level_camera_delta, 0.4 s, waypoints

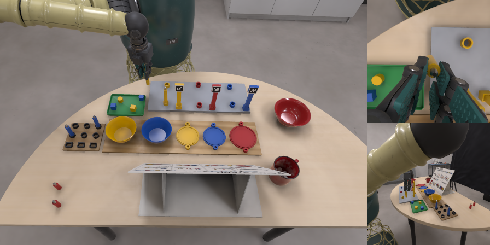R -140 682 748, 2 99 13, 96 1 -27, 14. Camera 827, 3 81 58, 100 -4 0

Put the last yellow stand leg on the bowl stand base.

R580510528501472499486
